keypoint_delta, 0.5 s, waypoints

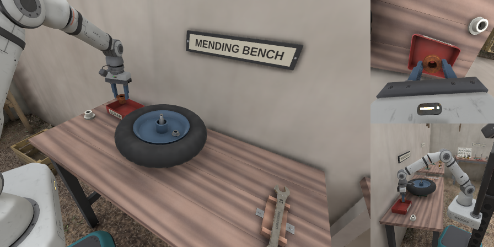R -302 399 786, 0 100 0, -98 0 22, 49. Base. Camera 507, 2 58 82, 100 -4 0

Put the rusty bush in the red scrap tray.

R501516500490499503510499500 B500500500
